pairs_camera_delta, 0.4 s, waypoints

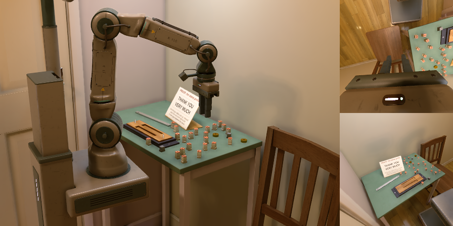R 127 -2 1743, 0 94 34, -44 -30 85, 28. Base. Camera 843, 0 -94 -34

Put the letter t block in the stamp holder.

position x=-3 y=+9 z=+167 rotation rx=-0.1 ry=+5.0 rz=+2.0 | base forward=+0 left=+0 turn_left=+0.0
